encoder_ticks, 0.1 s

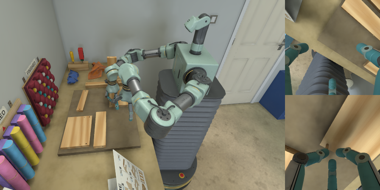R joints 73 18 -82 87 -143 112 23, 520 -52 90, 0 0 -100, -99 -13 0, 17, tips 0 -17 146, 15 8 147, -15 8 146. L joints 97 54 -82 124 -121 122 12, 400 244 273, 0 0 -100, 96 -29 0, 108, tips 0 62 146, 54 -31 146, -54 -31 147. Torso joints 427. Base. Camera 381 887 900, -6 -78 -63, -100 3 6
2876,2249,1116,3035,416,3320,2315,17,0,-17,146,15,8,147,-15,8,146,3150,2659,1113,3458,667,3436,2185,108,0,62,146,54,-31,146,-54,-31,147,427,0,0,2048

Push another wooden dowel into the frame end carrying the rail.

2867,2248,1115,3032,413,3312,2316,18,0,-17,146,15,8,147,-14,8,147,3150,2659,1113,3457,667,3436,2185,108,0,63,147,54,-32,147,-53,-31,147,427,0,0,2048
